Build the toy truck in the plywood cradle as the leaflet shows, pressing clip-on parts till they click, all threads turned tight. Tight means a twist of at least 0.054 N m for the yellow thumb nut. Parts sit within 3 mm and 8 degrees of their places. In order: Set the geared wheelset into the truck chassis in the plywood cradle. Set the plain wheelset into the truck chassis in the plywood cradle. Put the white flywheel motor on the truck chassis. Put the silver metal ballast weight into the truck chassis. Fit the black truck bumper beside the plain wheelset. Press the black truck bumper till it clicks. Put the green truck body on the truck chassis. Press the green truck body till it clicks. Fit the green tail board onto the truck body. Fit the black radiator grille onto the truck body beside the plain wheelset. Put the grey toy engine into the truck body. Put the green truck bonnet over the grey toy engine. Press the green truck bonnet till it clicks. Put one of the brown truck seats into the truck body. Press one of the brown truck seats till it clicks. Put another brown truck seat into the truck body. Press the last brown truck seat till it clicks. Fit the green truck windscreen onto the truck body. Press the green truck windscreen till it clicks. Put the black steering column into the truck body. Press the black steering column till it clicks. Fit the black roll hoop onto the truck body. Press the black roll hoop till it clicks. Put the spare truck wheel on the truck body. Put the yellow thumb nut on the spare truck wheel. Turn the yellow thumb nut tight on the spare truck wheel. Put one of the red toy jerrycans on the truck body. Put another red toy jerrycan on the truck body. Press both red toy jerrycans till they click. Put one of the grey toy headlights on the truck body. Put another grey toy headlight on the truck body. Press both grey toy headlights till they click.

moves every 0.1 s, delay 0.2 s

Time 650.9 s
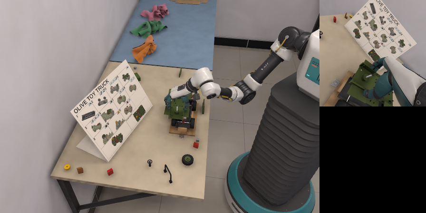C545 R520742496499600505402498519066t515505624i524585625m506586625r490542556l478542552e605738516

R516503497
R512506498
R507504499
R503501500
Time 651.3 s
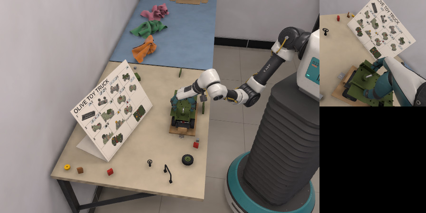C545 R528744495499600505402498519066t515505624i524585625m506586625r490542556l478542552e612742514

hold
hold
hold
R501498500500500497500
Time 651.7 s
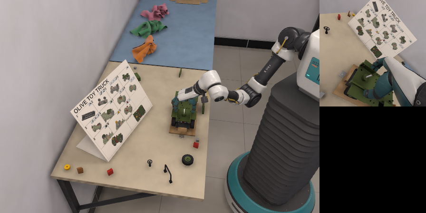C545 R528745495499600505402498519066t515505624i524585625m506586625r490542556l478542552e612742514

R500499500500500494500
R499500500500500493500
R499501500500500493500
R500502499
R501503500
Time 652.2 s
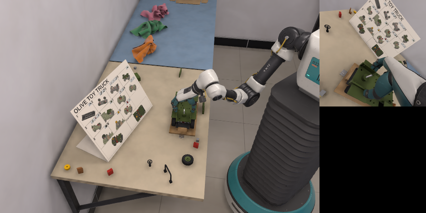C545 R528745495506600505402505519066t515505624i524585625m506586625r490542556l478542552e610741515

R501503500
R499500500
R498499500
R497498500500500501500
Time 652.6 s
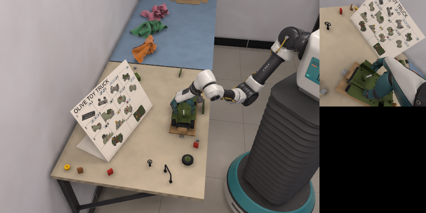C545 R528747495509599504402508519066t515505624i524585625m506586625r490542556l478542552e608740515

R500499500500500504500
R503500499501500506500
R505500499501500507500
R505500499501500506500
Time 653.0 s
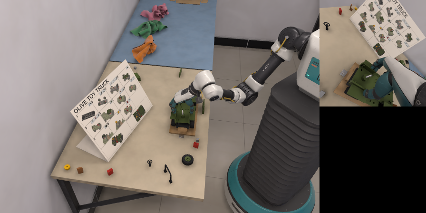C545 R527748495506600504402505519066t515504624i524585625m506585625r490542556l478542552e610741515

R504502500
R503503500
R503503500
hold
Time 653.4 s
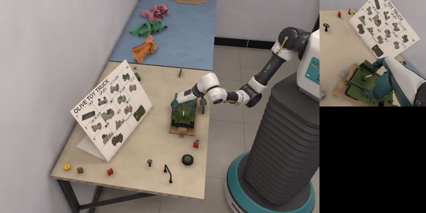C545 R528749495500600506402499519066t515504624i524585625m506585625r490542556l478542552e614743515

R502499499
hold
hold
R501498500
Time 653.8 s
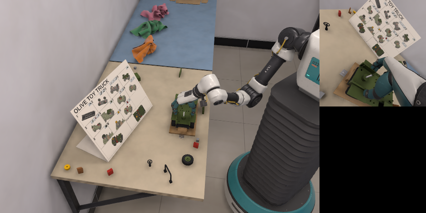C545 R528750495500600506402499519066t515504624i524585625m506585625r490542556l478542552e614743515

hold
hold
R502502500
R502505500500500501500
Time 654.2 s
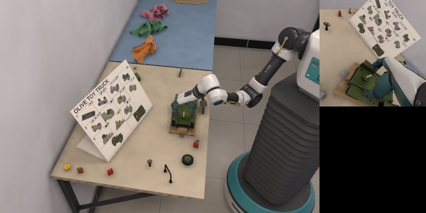C545 R528750494500600506402499519066t515504624i524585625m506585625r490542556l478542552e614743515

R502505500
hold
hold
R501500500
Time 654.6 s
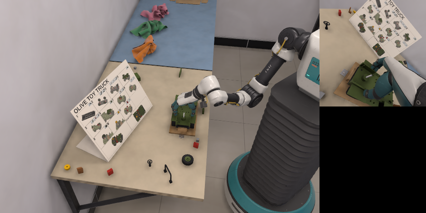C545 R528752495499600505402498519066t515504624i524585625m506585625r490542556l478542552e615744516

R501501500
R502501500501500501500
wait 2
R501501499
R500501499
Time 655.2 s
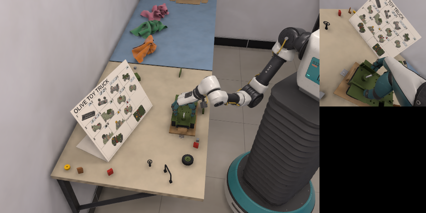C545 R528752495499600506402498519066t515504624i524585625m506586625r490542556l478542552e616744516

hold
R500501501
R500501502
hold
R501501502
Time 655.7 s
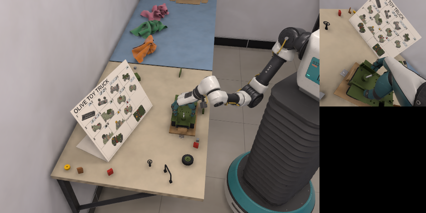C545 R528752495499600506402498519066t515504624i524585625m506585625r490542556l478542552e615744516

R502501502
R503501501
R503501500
R503501499
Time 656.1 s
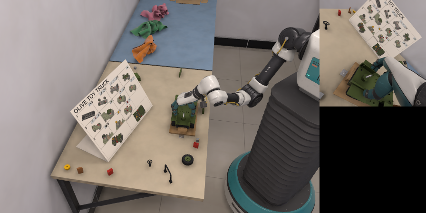C545 R528752495499600506402498519066t515504624i524585625m506585625r490542556l478542552e615744516

hold
R501501500
hold
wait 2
Rt501516500i499492500m500492499
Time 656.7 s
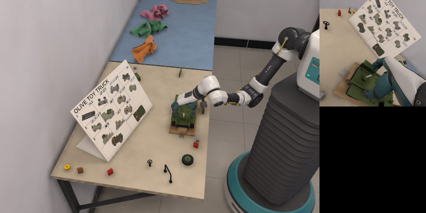C545 R528752495499600506402498519068t515503624i524586626m507586625r490542556l478542552e615744516

Rt501500500i500500501m500499500
Rt500498500i500502500m500502500
Rt500496500i500504500m500504500
R502501500500500500500t500491500i500511499m500512500r500499502l500499501
Rt500491500m500510500r501497503l501498503
Rt500492499i500508499r500499506l501497504
Ri500502500r500500504l501499505
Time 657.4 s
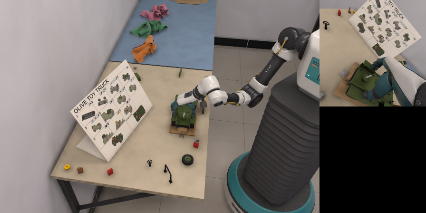C545 R528752495499600506402498520086t515495625i524596625m507596626r490541558l478541553e615744516

R504496501r500499503
R509490505r500500502l500500503
R516488511498500500500t500501500r500500502
R525492518497500500500t500504501r500500502l500500502
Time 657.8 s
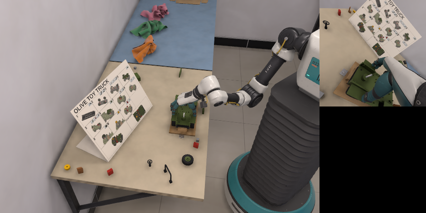C545 R528752495499600506402498520091t515492624i524598625m507597625r490540563l479539558e615744516

R531496523497500500500r500500502
R532499524497500499500
R525503518
R513510509
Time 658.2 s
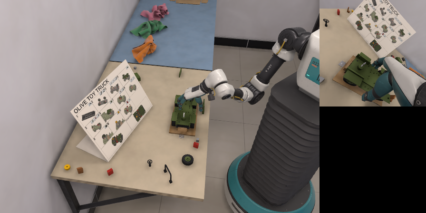C545 R540749504499600501402499520087t515496625i524598625m507598625r490540565l478539560e622748528

R505515502
R502517499500500500500
R502515499
R502512499
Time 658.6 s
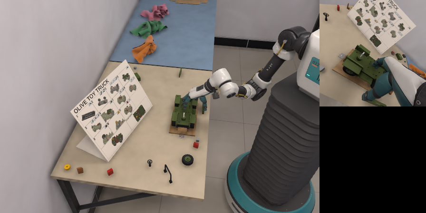C545 R544754506500600501402500519087t515496625i524598625m507598625r490540566l478539560e626749533

R503513500
R503516500
R502517500
Rm499499502
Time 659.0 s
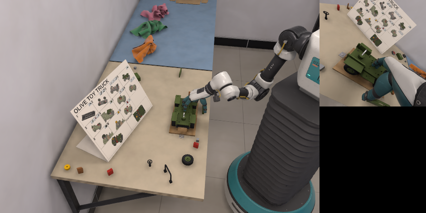C545 R544757506496600501402496520088t515496625i524598625m507598623r490540566l478539560e630750534

Ri499499500m499498503
hold
Rm499498504
Ri499499501
R501508500
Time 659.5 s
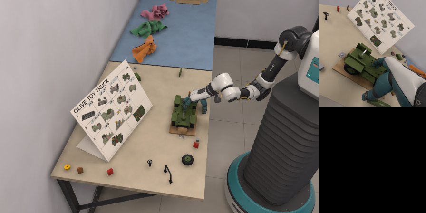C545 R544757506494600501402494519087t515496625i524598625m507598623r490540566l478539560e631750534

R500501500
R499494500i500499500m498498504
R500487500
R501481499i501501499m498500501
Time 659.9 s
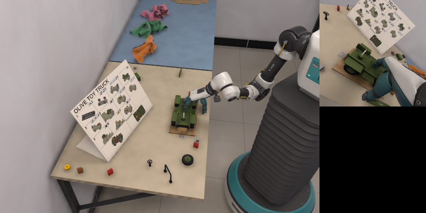C545 R543756506497600501402497519086t515496625i523597626m507597627r490540566l478539560e629750534

R501479499m500501499
R501486498m501501498
Rm501501498
hold
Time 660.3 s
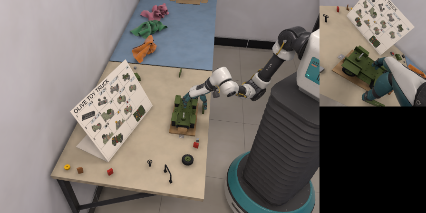C545 R543750506499600501402499520086t515496625i524597625m505597627r490540566l478539560e625749533

hold
R501498500m500500499
Ri499500501m500499499
Rt500498499i497502500m499484497
Rt500495499i495505499m499460483
Rt500493499i493507499m500455464
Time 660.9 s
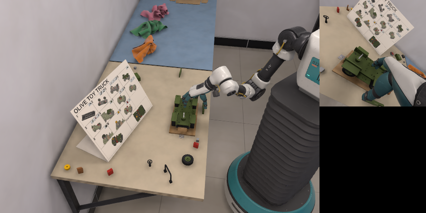C545 R543750506500600501402500520086t515496625i523598626m506596625r490540566l478539560e624748532

Rt500494499i494506499m501467455
hold
hold
Rm500499496
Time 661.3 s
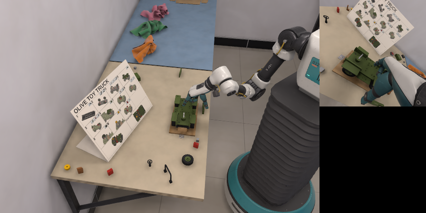C545 R543750506500600501402500520072t515488623i515606624m506544578r490540566l478539560e624748532

hold
R499496497500502500500t500511501i500489501
R496492491500506500500
R492486483500512500500t500507500i500494500
R488481477500517500500t500502500
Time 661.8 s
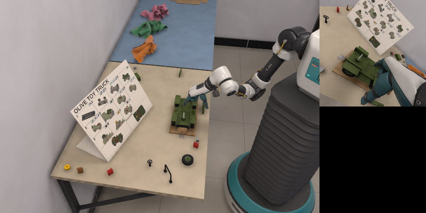C545 R543750506500600501402500520067t515491624i515601625m506543575r490540566l478539560e624748532

R485477474500519500500t500508501i500492501m500500499l501500499
R485476473500519500500t500503500i500498500m500501500
R487479476500517500500
R490482481500514501500t500498500
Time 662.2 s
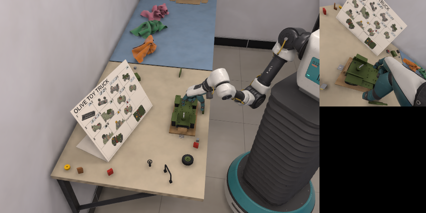C545 R537742496500600500410500543050t515502625i515590626m506543574r490540566l479539559e615742508

R494488489500509501500
R498493495500504500500l500500501
Rm500499500
hold
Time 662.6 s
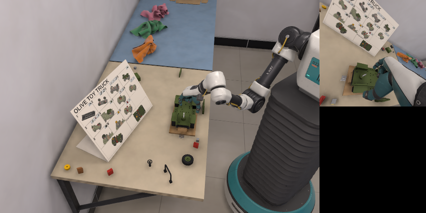C545 R533736490500600500419500558052t515501625i515593625m506544574r490540566l479539559e611737499

R502499500
hold
hold
hold
R501499500
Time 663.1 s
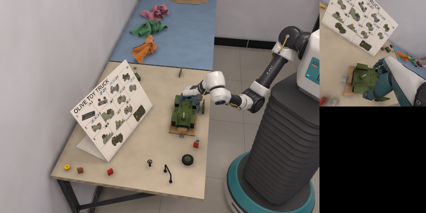C545 R533736490500600500419500558052t515501625i515593625m506543574r490540566l479539560e611737499

hold
R501499500
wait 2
B501500496
B502501486
B504501472
B506502458
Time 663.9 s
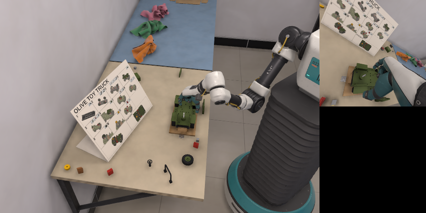C545 R533737492500600500420500560052t515501625i515593625m506543574r490540566l479539560e611737500

B508503446
B509503436
B510503428
B510503424
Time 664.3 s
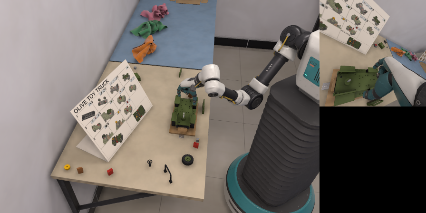C545 R532737508500600500427500569052t515501625i515593625m506543574r490540566l479539560e611737505

B511503424
B510503428
B509503434
B508502441
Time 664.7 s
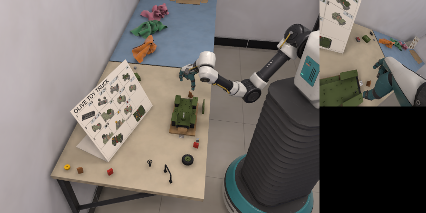C545 R536737540500600500446500584052t515501625i515593625m506543574r490540566l479539560e612737520

B507502454
B505502468
B502501483
hold
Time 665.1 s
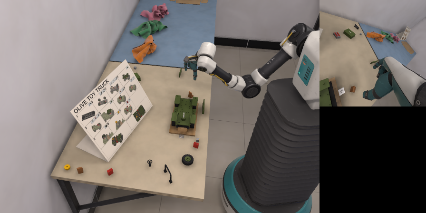C545 R542737557500600500458500591052t515501625i515593625m506543574r490540566l479539560e614737526

hold
hold
hold
hold
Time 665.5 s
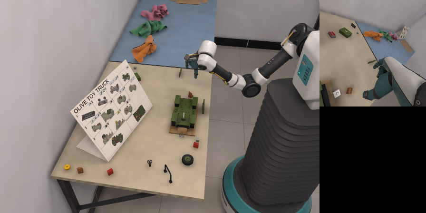C545 R543736559500600500460500591052t515501625i515593625m506543574r490540566l479539560e615737527

hold
hold
R499502508500504500500
R496506518500509500500
R493511529500514500500
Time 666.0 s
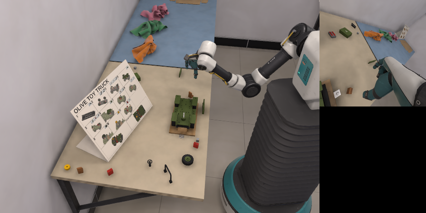C545 R543737559500600500460500592052t515501625i515593625m506543574r490540566l479539560e615737528

R491514535500517500500
R490516539500518500500
R489515541501519501500
R489516542501520501500
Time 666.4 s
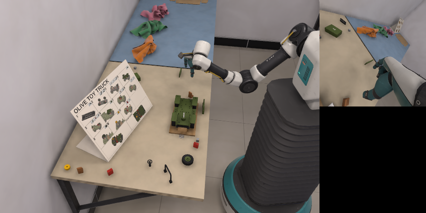C545 R540742571501600499479501598052t515501625i515593625m506543574r490540566l479539560e612735539

R489516541501520501500
R490516539500519500500
R491514538500518500500
R493511531500515500500
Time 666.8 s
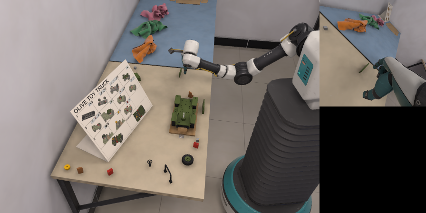C545 R536749587500600500503500600052t515501625i515593625m506543574r490540566l479539560e608730547

R495507522501510501500
R498503511501506501500
hold
hold
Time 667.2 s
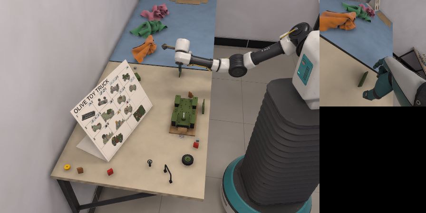C545 R533754600500600500524500597052t515501625i515593625m506543574r490540566l479539560e602723552

R501498499
hold
hold
R501505499
R501513499
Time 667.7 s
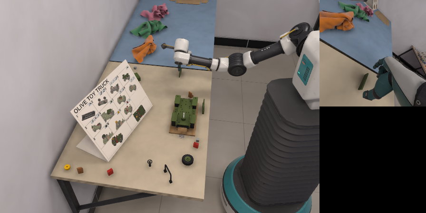C545 R532755601500600500526500597052t515501625i515593625m506543574r490540566l479539560e602722553

R501519499
R501520499
R501517499
R501513499
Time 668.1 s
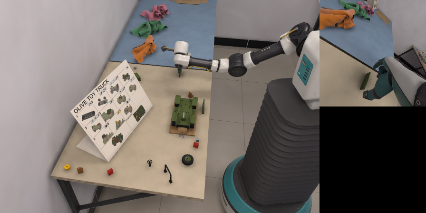C545 R532760601500600500526500597052t515501625i515593625m506543574r490540566l479539560e602723552

R501506499
hold
hold
Rt500504500i500494500
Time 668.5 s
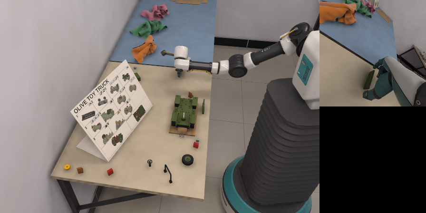C545 R532766601500600500526500597052t515501625i515593625m506543574r490540566l479539560e603723551

hold
Ri500494500
R501498499t500503500i500494500
Rt500503500i500494500
Rt500503500i500494500
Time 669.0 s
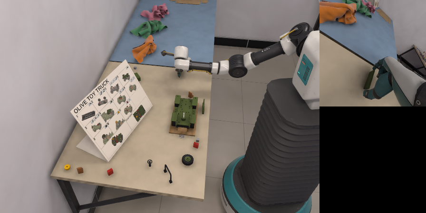C545 R532766601500600500526500597045t515504625i515587625m506543574r490540566l479539560e603723551

Rt500503500i500499500
Rt500506500i500493500m500500499l500500499
Rt500514500i501486499m500500497r500500497l500500497
Rt501520498i502479497
R501496499m500500497r500500497l501500497
